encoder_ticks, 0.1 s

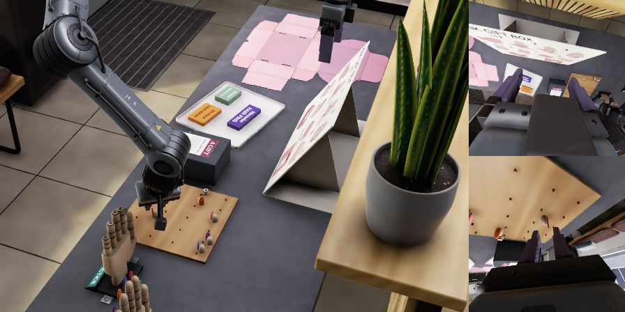R joints 42 61 -89 72 -60 18 -33, 269 -410 69, -32 41 -85, -78 -62 0, 27. L joints 44 -20 -25 66 10 -114 22, 575 -54 377, 0 0 -100, 0 -100 0, 94. Torso joints 630. Base. Camera 821 -1441 1163, -25 73 -63, 94 35 3
2521,2742,1040,2870,1367,2255,1676,27,2553,1821,1767,2802,2162,749,2298,94,630,0,0,2048

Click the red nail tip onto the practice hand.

2496,2797,1058,3000,1436,2124,1745,27,2553,1821,1766,2802,2162,749,2298,94,630,0,0,2048
